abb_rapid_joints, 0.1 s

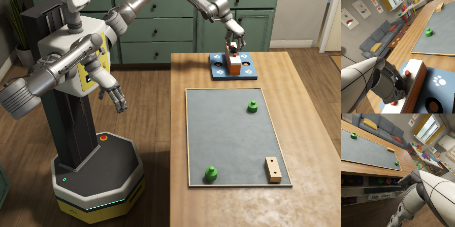R joints 94 82 -52 144 -90 99 -85, 378 -218 196, 0 0 -100, 98 -21 0, 104, tips 9 -10 133, 25 112 135, 7 113 135, -11 113 131. L joints 110 96 -119 105 93 -38 23, 631 523 121, -1 1 -100, -99 12 1, 26, tips 15 -29 134, 25 -72 135, 6 -71 135, -11 -47 60. Torso joints 558. Base. Camera 1110 -1109 1052, -36 68 -63, 89 45 -2
T_ROB_R: MoveAbsJ [93.8,82.0,-52.3,144.0,-89.9,98.7,-85.3], vmax, fine, tool0;
T_ROB_R: g_MoveTo 103.7;
T_ROB_R: Set_thumb [8.8,-10.0,133.1];
T_ROB_R: Set_index [24.9,112.3,134.9];
T_ROB_R: Set_middle [6.5,112.7,135.3];
T_ROB_R: Set_ring [-11.4,113.1,131.3];
T_ROB_L: MoveAbsJ [109.8,96.4,-119.1,105.3,92.9,-38.1,22.5], vmax, fine, tool0;
T_ROB_L: g_MoveTo 25.8;
T_ROB_L: Set_thumb [15.1,-29.5,134.0];
T_ROB_L: Set_index [25.4,-71.6,135.4];
T_ROB_L: Set_middle [6.2,-71.3,135.3];
T_ROB_L: Set_ring [-11.5,-46.6,60.4];
Set_torso [557.6];
Set_base [0.0,0.0,0.0];

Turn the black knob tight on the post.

T_ROB_R: MoveAbsJ [93.8,81.9,-52.4,144.1,-90.0,98.8,-85.2], vmax, fine, tool0;
T_ROB_R: Set_thumb [8.8,-9.9,133.1];
T_ROB_R: Set_index [24.9,112.2,134.9];
T_ROB_R: Set_ring [-11.4,113.0,131.4];
T_ROB_L: MoveAbsJ [105.9,94.3,-112.7,95.7,119.4,-42.1,-17.1], vmax, fine, tool0;
T_ROB_L: g_MoveTo 11.3;
T_ROB_L: Set_thumb [15.5,-42.1,130.4];
T_ROB_L: Set_index [24.4,-63.7,133.4];
T_ROB_L: Set_middle [6.0,-64.5,133.1];
T_ROB_L: Set_ring [-11.5,-46.7,60.4];
Set_base [-0.1,0.0,0.0];
